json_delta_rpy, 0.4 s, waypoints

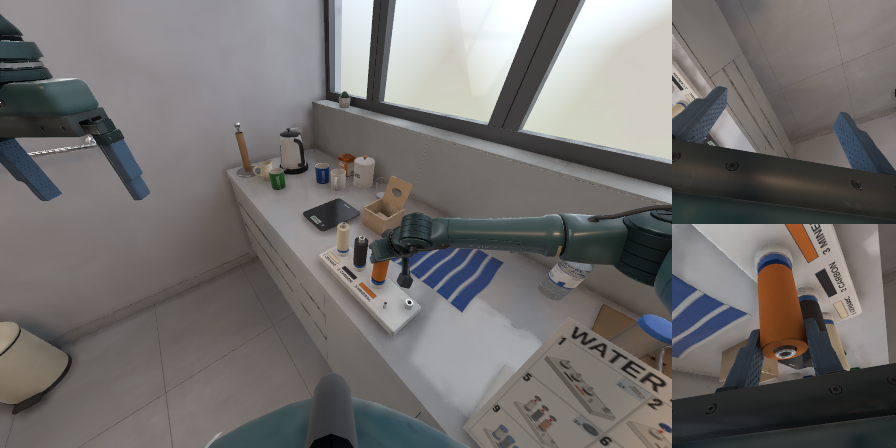R 552 -136 144, 49 13 -86, -25 97 0, 41. L 380 316 461, 0 0 -100, 0 100 0, 110. Base. Camera 116 -1 607, 79 -1 -62, -1 -100 0

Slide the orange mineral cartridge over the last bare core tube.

{"right": {"position": {"x": -0.2, "y": 0.0, "z": -9.4}, "grip": 0.27}, "left": {"position": {"x": -0.2, "y": 0.0, "z": 0.0}}, "base": {"forward": -0.1, "left": -0.1, "turn_left": 0.0}}
